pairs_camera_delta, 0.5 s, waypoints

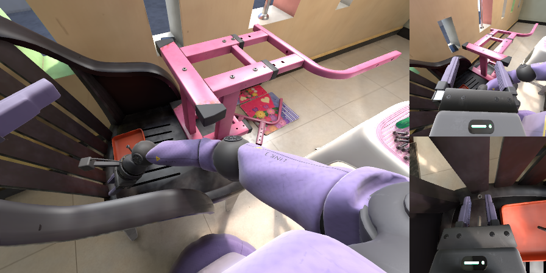R -270 146 472, -69 59 41, -37 -79 49, 26. L -179 -56 144, 43 -72 55, 87 49 -5, 68. Camera 904, 1 -53 -85

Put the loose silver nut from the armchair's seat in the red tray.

R: position x=-10 y=+11 z=+14 rotation rx=+0.4 ry=+0.3 rz=+0.5 grip=-4 | L: position x=+2 y=+1 z=-1 rotation rx=+0.2 ry=-0.2 rz=+0.3
